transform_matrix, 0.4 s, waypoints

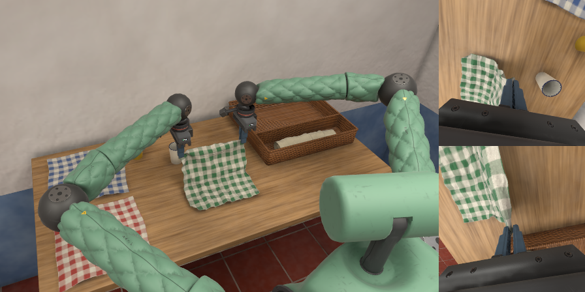R 800 -191 143, 0 0 -100, 99 -10 0, 7. L 827 65 144, 0 0 -100, 99 -10 0, 2. Base. Camera -130 466 1019, 67 -40 -63, -48 -87 4
right matrix: 0.104 0.995 -0.004 0.800 0.995 -0.104 0.001 -0.191 0.001 -0.004 -1.000 0.143; gripper: 0.007
left matrix: 0.103 0.995 -0.002 0.827 0.995 -0.103 0.000 0.065 0.000 -0.002 -1.000 0.144; gripper: 0.002
base: 0.000 0.000 0.000

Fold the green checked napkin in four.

right matrix: 0.105 0.994 0.000 0.797 0.994 -0.105 0.001 -0.190 0.001 0.000 -1.000 0.143; gripper: 0.005
left matrix: 0.104 0.995 0.000 0.825 0.995 -0.104 0.000 0.065 0.000 0.000 -1.000 0.143
